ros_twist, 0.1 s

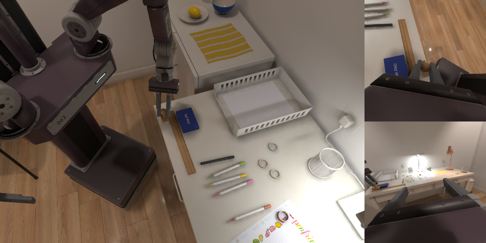R 259 -405 211, 91 41 -10, 42 -89 18, 110. L 374 141 80, 17 -52 -84, -95 -32 0, 25. Camera 708 -293 858, -27 47 -84, 89 46 -3

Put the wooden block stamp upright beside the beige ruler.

right_twist: {linear: {x: 0.000, y: 0.000, z: 0.000}, angular: {x: 0.00, y: 0.00, z: 0.00}}
right_gripper: {position: 0.110}
left_twist: {linear: {x: 0.211, y: -0.067, z: 0.002}, angular: {x: 0.00, y: 0.00, z: 0.00}}
left_gripper: {position: 0.000}
